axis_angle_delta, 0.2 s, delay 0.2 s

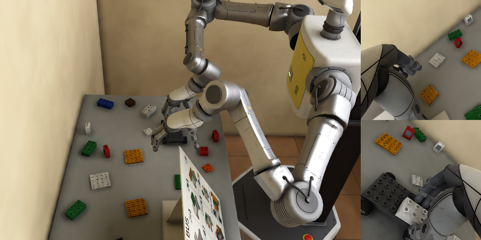R 553 28 57, 0 0 -100, 99 14 0, 39, tips 14 23 134, 26 78 135, 7 78 135, -11 45 64. L 555 351 239, 0 0 -100, -100 0 0, 104, tips 9 10 133, 25 -112 135, 6 -113 135, -11 -113 131. Base. Camera 577 1193 1076, -2 -75 -66, -100 -2 6

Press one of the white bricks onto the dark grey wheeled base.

right position: -0.3 -0.1 1.5; rotation: -0.32 0.95 0.00 0.6; gripper: 3.8; thumb: 0.0 0.1 0.1; index: 0.0 -0.1 0.0; middle: 0.0 0.0 0.0; ring: 0.0 -0.1 0.6
left position: 0.0 0.0 0.0
